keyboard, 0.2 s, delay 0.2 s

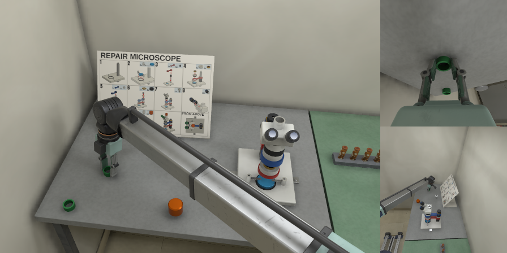R -264 873 747, -12 98 -16, 80 0 -61, 33. Base. Camera 891, 0 67 74, 100 -1 0

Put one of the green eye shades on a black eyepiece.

> d4 r24 s2 i1 x33
